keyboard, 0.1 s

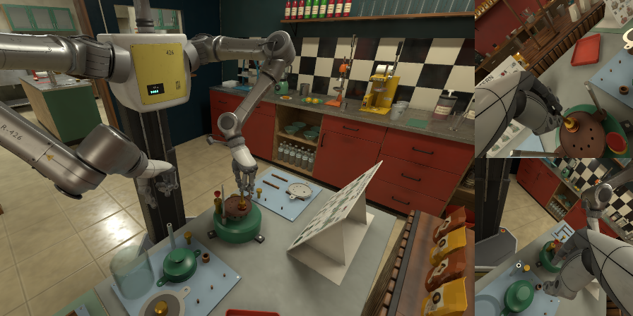R -214 395 491, 0 100 0, 47 0 88, 21, tips 14 25 134, 16 77 136, 7 47 80, -11 43 71. L 16 487 668, -3 100 -1, -59 -1 81, 7, tips 17 -38 134, 26 -60 135, 7 -62 136, -11 -47 60. Base. Camera 700, 0 48 88, 100 0 0

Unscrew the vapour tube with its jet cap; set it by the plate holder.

R> x1 L> q11 x7 index 0 1 0
